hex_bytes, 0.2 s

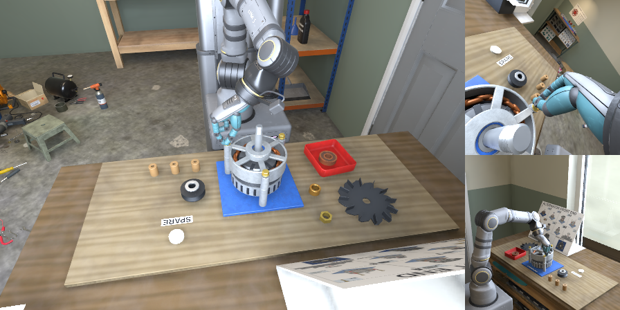R -21 397 494, 0 100 0, -100 0 -7, 0, tips 19 39 101, 14 46 105, 5 37 53. Base. Camera 527, -1 67 74, 100 1 0

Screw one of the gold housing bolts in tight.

8037F87FD800800800FE2800800800800800800800800800800800800
